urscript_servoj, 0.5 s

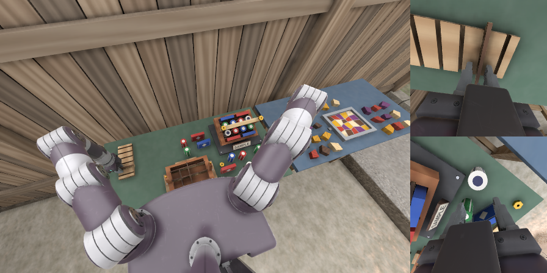R joints 54 56 21 81 0 22 -8, 312 -540 100, 0 0 -100, -72 -69 0, 57. L joints 25 81 -6 87 1 18 -116, 455 375 34, 0 0 -100, -100 0 0, 26. Torso joints 887. Base. Camera 8 -22 908, 50 -16 -85, -31 -95 0
servoj([0.9500, 0.9816, 0.3580, 1.4095, -0.0017, 0.3874, -0.1388]) # right
rq_move(99) # right
servoj([0.4449, 1.4101, -0.1071, 1.5247, 0.0137, 0.3162, -2.0274]) # left
rq_move(184) # left
set_torso([0.887])
set_base([0.000, 0.000, 0.0000])

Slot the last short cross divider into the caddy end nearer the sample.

servoj([0.9500, 0.9879, 0.3523, 1.3996, -0.0025, 0.3974, -0.1641]) # right
servoj([0.4439, 1.4018, -0.1068, 1.5311, 0.0106, 0.3186, -2.0235]) # left
rq_move(254) # left
set_base([0.000, 0.000, -0.0001])
